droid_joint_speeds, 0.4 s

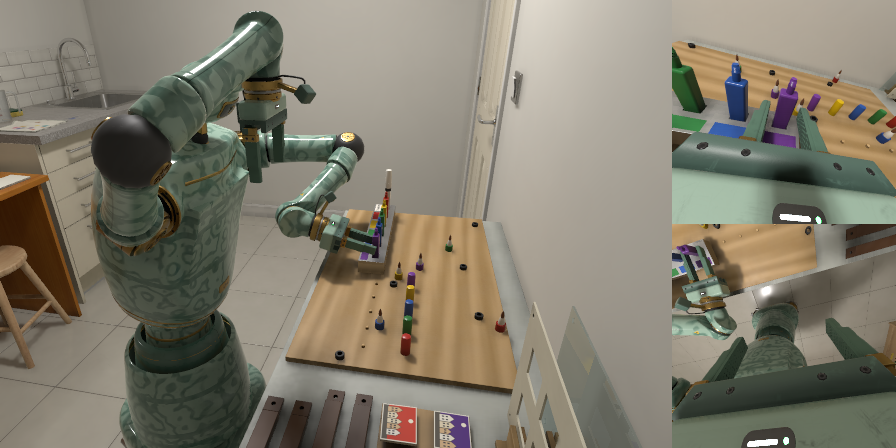R joints 157 39 -87 106 -96 141 -158, 378 -165 341, 0 0 -100, 0 -100 0, 110. L joints 112 16 -117 130 64 -139 -6, 546 56 76, 97 1 -25, 2 -100 1, 38. Torso joints 160. Base. Camera 667 -888 590, -20 88 -43, 98 22 -1

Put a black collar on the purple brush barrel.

[0.00, 0.00, 0.00, 0.00, 0.00, 0.00, 0.00, 0.00, 0.19, 0.04, 0.16, 0.08, 0.22, 0.03, -0.08, 0.65, 0.001, 0.000, 0.000, 0.000]
